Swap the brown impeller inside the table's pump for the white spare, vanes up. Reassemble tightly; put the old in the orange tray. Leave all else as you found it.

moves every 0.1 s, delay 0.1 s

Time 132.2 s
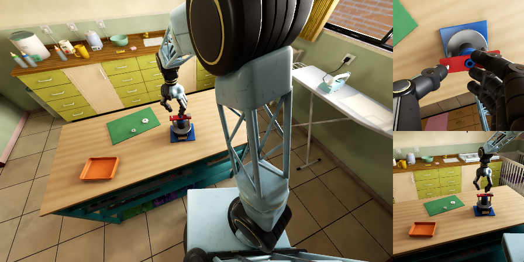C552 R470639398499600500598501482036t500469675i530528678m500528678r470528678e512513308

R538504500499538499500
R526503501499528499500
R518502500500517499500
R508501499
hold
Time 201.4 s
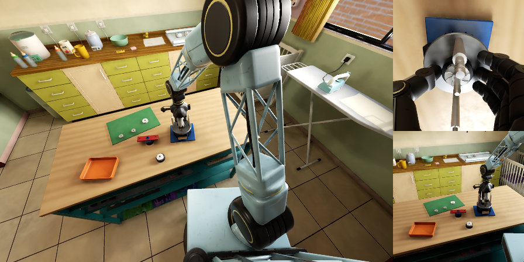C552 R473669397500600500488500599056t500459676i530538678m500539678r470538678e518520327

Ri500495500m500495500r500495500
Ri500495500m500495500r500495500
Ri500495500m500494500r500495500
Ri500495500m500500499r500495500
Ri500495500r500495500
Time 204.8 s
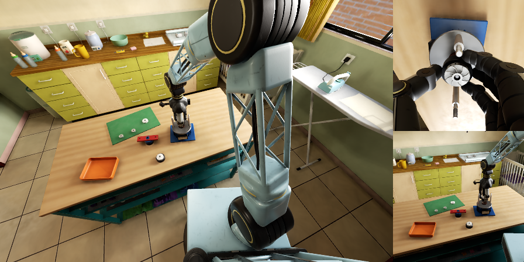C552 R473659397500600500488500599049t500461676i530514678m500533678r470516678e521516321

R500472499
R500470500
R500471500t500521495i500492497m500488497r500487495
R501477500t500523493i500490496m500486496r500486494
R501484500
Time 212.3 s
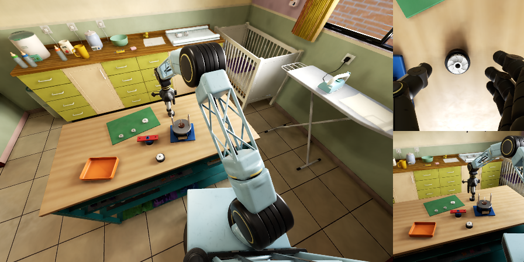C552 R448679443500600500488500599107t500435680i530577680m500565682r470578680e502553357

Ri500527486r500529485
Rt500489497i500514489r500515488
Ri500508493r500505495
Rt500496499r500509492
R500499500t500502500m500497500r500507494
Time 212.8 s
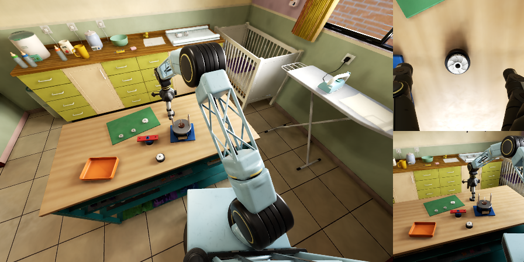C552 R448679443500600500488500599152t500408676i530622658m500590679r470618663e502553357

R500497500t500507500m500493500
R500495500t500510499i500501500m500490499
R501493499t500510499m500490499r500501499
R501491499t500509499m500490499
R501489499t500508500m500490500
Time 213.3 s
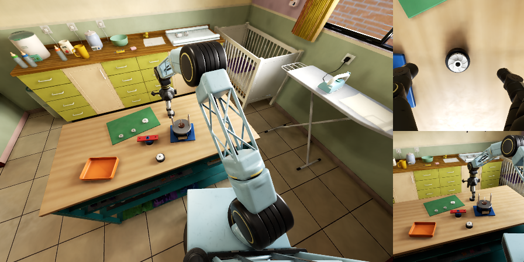C552 R448677443500600500488500599135t500419676i530626656m500578678r470624657e502552357

R500487500t500507500m500490500
R500485499t500506500m500490500
R501482498t500507500m500489500
R502480497t500507499m500489500
R503478496t500508499m500489500
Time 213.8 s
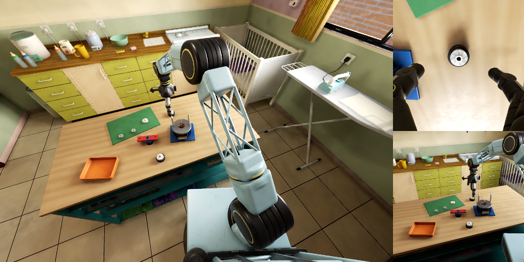C552 R448669442500600500488500599109t500430676i530625657m500561678r470623658e503549354

R503477495t500508500m500489500
R503476493t500508500m500489498
R504477492t500509500m500489493
R505478491t500510500m500489488
R506479489t500510500m500491488
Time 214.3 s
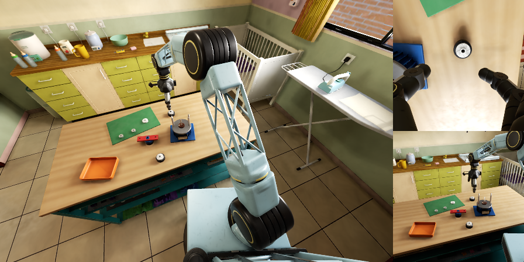C552 R450657439500600500488500599079t500441676i530625657m500543673r470623658e506542349

R507479488t500509499m500496492
R508480487t500509495m500497494
R509482485t500510490
R509483484t500511486
R510485482t500510492m500497499r500501499
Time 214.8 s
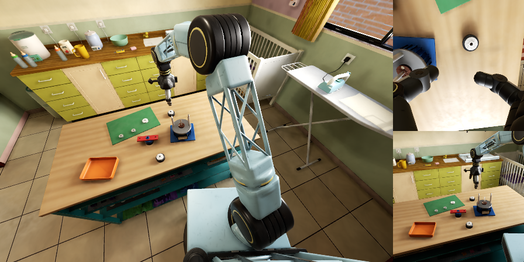C552 R454647432500600500487500599055t500457669i530625657m500535661r470623658e510533342

R510487482t500508500i500497503m500490496r500499501
R511488481t500498500i500499500m500501500r500502498
R511490480t500499495r500502498
R511491479i500502498
R511493479r500503497
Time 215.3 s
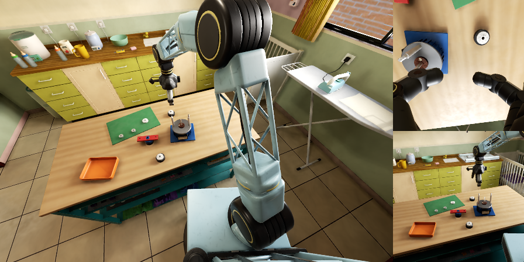C552 R459641422500600500487500599047t500464660i530623658m500534660r470622659e515525333

R512495479
R512496479
R512497478
R512499478
R511500479
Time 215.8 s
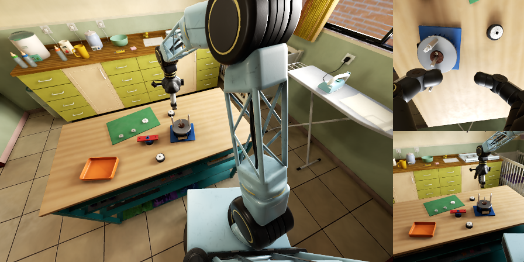C552 R465639411500600500488500599049t500463658i530625657m500535660r470622659e519518324

R511500480
R510501482
R509502484
R507503486
R506502488
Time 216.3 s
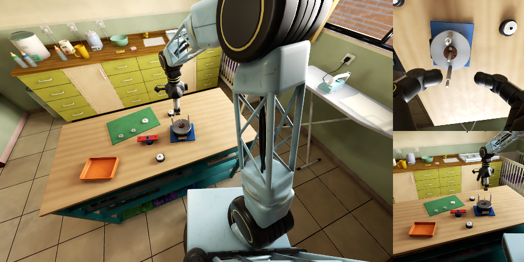C552 R470640402500600500488500599049t500463658i530625657m500535660r470622659e523513316

R505501490
R505502492
R504502495
R503501496
hold
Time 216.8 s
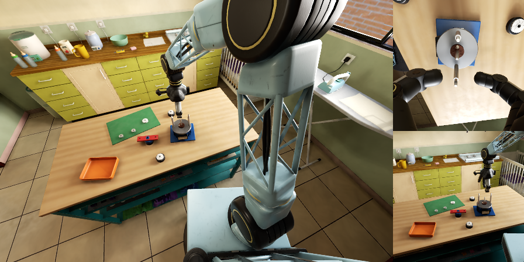C552 R473641397500600500488500599049t500463658i530625657m500535660r470622659e525511313

R500500499
hold
hold
hold
R500504500500493500500
R500509500500485500500
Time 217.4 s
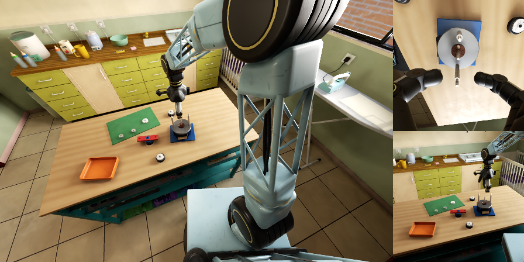C552 R473641397500600500488500599049t500463658i530625657m500535660r470622659e525511313

R500517501500476499500
R500523501500471500500
R500533500500477500500
R500540500500487500500
R500544500500494500500
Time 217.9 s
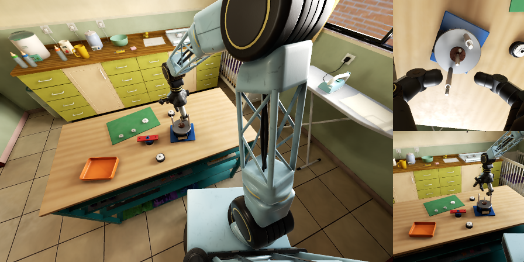C552 R473651397500600500451500587049t500463658i530625657m500535660r470622659e525514319

R500543501
R501535500
R500525499t500501500m500498500r500502498
R500515500t500504500m500495500
R501509500t500504499i500497502m500493498r500501499
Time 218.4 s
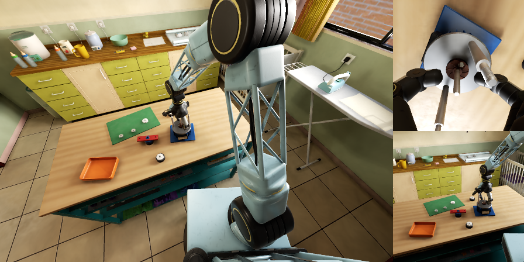C552 R473670397500600500447501585048t500463658i530625657m500535660r470622659e521521329

R501504500t500500499i500500501m500499500r500503497
Rt500502500m500498500
Rt500505500i500502499m500496501
R500500500t500506500
Rt500505500m500495500
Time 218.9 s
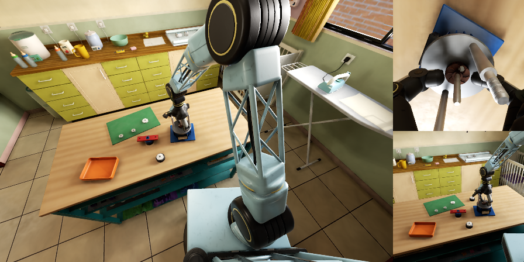C552 R473673397500600500447500585038t500467658i530625657m500529660r470621660e520521330

Rt500504500m500495500
Rt500499500m500495500
Rt500500499m500498499
Rt500508496i500497502m500486493r500501499
Rt500516492i500494505m500477486r500498502
Rt500520490i500493506m500471482r500494505
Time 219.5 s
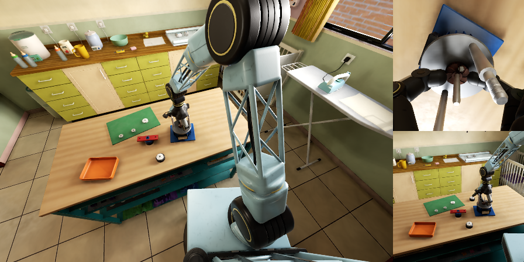C552 R473673397500600500447500585031t500470658i530624658m500524660r470620661e520522330

Ri500492506r500493506
Rt500521489i500492506m500469481r500492506
Ri500492506r500494504
Ri500492505r500495503
Ri500492505r500495503
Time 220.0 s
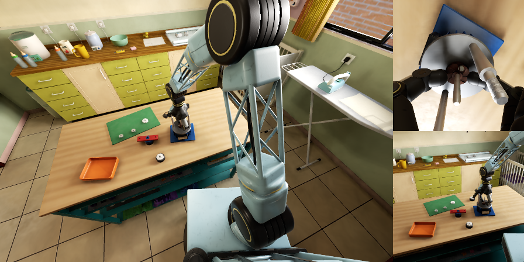C552 R473673397500600500447500585030t500471658i530612667m500524660r470611668e520522330

Ri500492505r500494503
Ri500492505r500494503
Ri500494503r500494503
Ri500497501r500494503
Ri500498501r500494503
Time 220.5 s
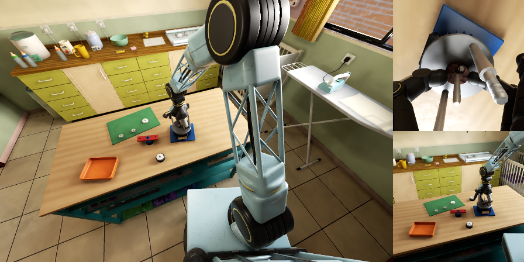C552 R473673397500600500447500585030t500471658i530600674m500524660r470602673e520522330

R500499500i500497501r500495502
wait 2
Ri500498501r500499500
R500498500
hold
R500497500
R500496500
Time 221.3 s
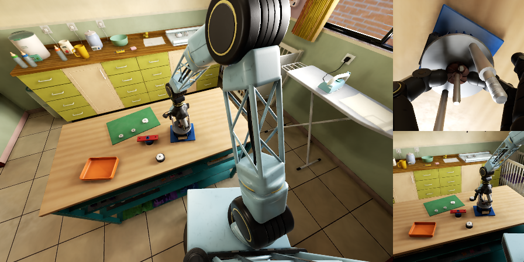C552 R473673397500600500447500585029t500471659i530595677m500523661r470594676e520521330

R500495500
R501495500
R501494499
R501494499
R500494500
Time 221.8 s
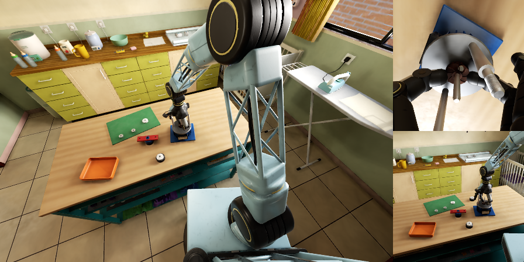C552 R473671397500600500447500585029t500471659i530594677m500523661r470594676e520521329

R500494500
hold
hold
R501496500
hold
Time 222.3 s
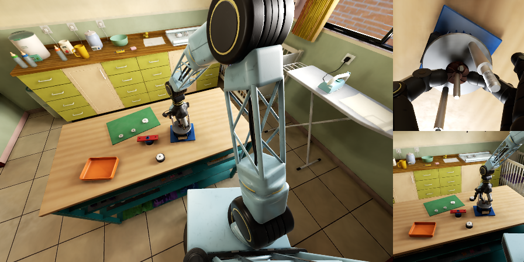C552 R473670397500600500447500585029t500471659i530594677m500523661r470594676e521521329

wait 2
R500499499
Rt500515492m500477487
Rt500505498m500492497
Rt500499500m500500501
Rm500501500
Rt500499500
Rt500498500m500502499
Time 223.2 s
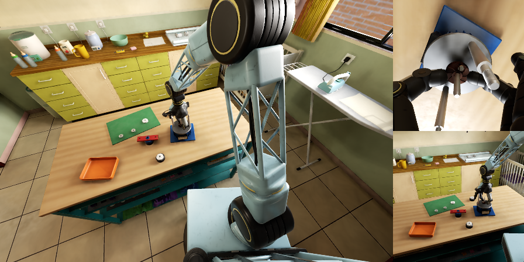C552 R473670397500600500447500585030t500471659i530594677m500524661r470594676e521520329

Rt500497500i500509496m500504500r500509496
Rt500496499i500517491m500506499r500516491
Rt500498499i500522486r500517491
Rt500500499i500519487m500502499r500516490
R501501500i500513490r500513491
R501504500503500502500i500507494r500510492
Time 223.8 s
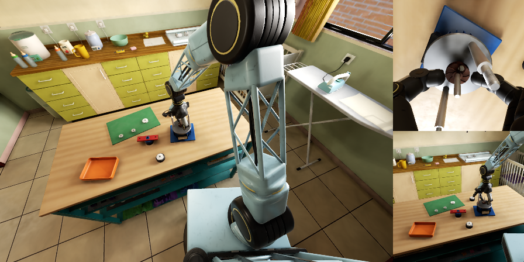C552 R473670397500600500447500585039t500467658i530616664m500530660r470613666e521520329

R501507500505500503500i500504497r500507494
R501507499504500503500
R500505500
R500503500i500501499r500501499
hold
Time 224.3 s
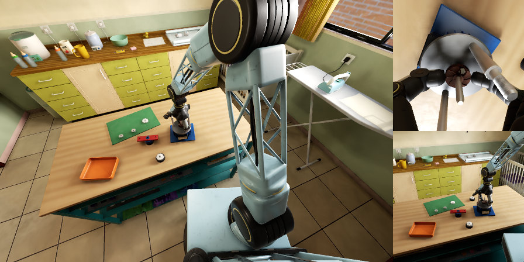C552 R473673397497600505447494585038t500468658i530624657m500529660r470624657e521520328

Rm500498500
Rm500495500
hold
Rt500501500m500499500
Rt500506498i500496503m500492496r500497503
Rt500512495i500493506m500484492r500493506
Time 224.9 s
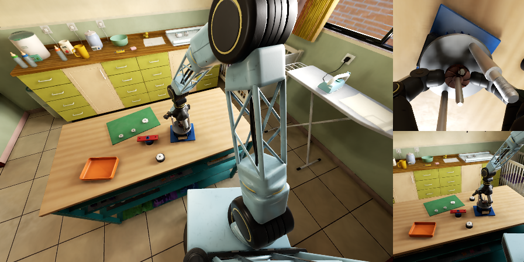C552 R473673397497600505447494585036t500468658i530625657m500527660r470624657e521520328

Rt500515494i500493506m500478489r500493506
Ri500492506r500492506
Rt500514494i500492506m500478489r500492506
Ri500492506r500492506
Ri500492505r500492505
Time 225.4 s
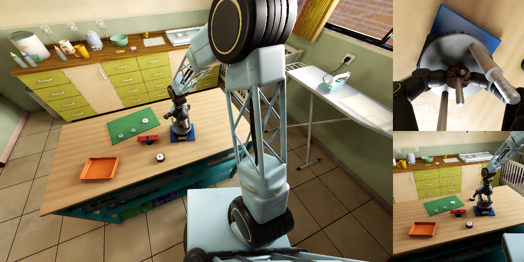C552 R473673397497600505447494585032t500471657i530613666m500525659r470613666e521520328

Ri500492505r500492505
Ri500492505r500492505
Ri500492505r500492505
hold
hold
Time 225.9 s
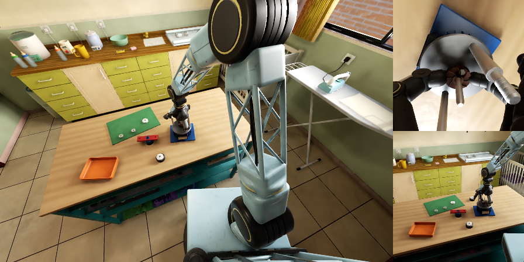C552 R473673397497600505447494585032t500471657i530601674m500526659r470601674e521520328

R500498500
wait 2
R500498500
R500497500
R500496500
R500495500
R500493500
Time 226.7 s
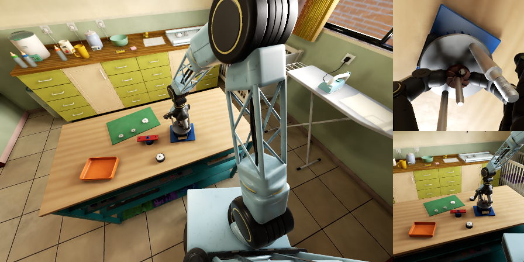C552 R473673397497600505447494585032t500471658i530599675m500525659r470599675e521520328

R500490500
R500487500
R500486500
R500483500
R500483500
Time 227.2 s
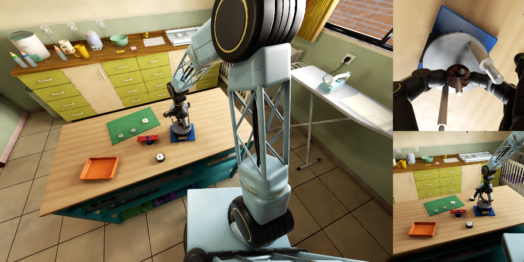C552 R473668397497600505447494585032t500470658i530599675m500525660r470599675e522518326

R500484500
R500486500
R500486500
R500485500
R500485500
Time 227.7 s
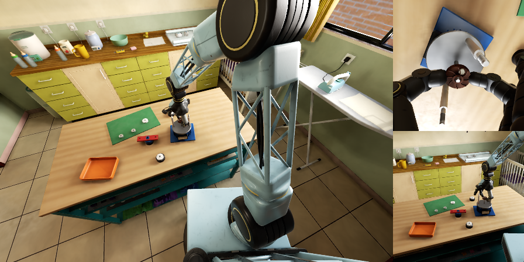C552 R473662397497600505447494584032t500470658i530599675m500525660r470599675e524516322

R500482500
R500478500
R501473499
R501476499
R501480500
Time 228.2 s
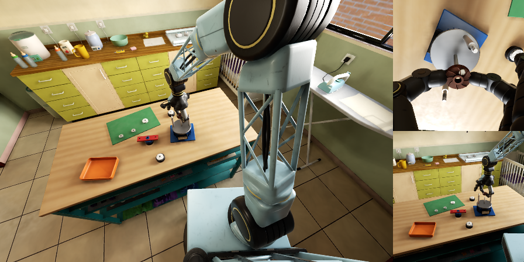C552 R473651397496600505447494584032t500471657i530599675m500526660r470599675e526513317

R500485500
R500492500
hold
hold
hold
hold
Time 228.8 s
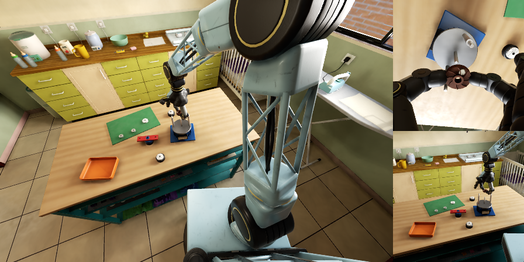C552 R473646397497600505447494584032t500471657i530599675m500526660r470599675e528511314

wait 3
R501495500t500512495m500481491
R499490499t500510496m500484493
R494489496500499500500t500509496m500486494
R486491492500496500500t500508497m500487495
R476494486500493499500t500507497m500488495
R467496480500490499500
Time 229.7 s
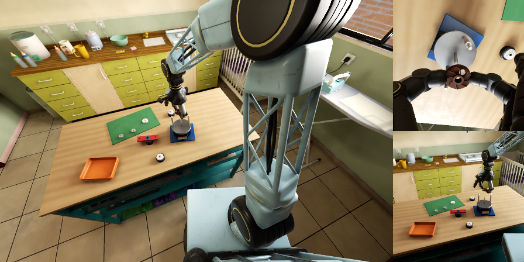C552 R470642396496600505445494583032t500471657i530599675m500526660r470599675e528510312

R458498475500489500500m500489495
R454499474500488500500t500506498
R452499472500488501500m500489496
R452500471500488501500
R452501471500488501500m500490496
